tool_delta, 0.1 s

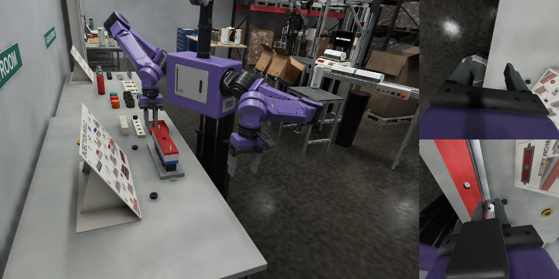R -216 463 1072, -1 100 0, -93 -1 -37, 25. L 142 456 736, 0 100 0, -93 0 -37, 72. Base. Camera 635, 3 44 90, 100 -8 0

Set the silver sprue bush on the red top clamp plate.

R534452508501501500476 L500500500 B500500500
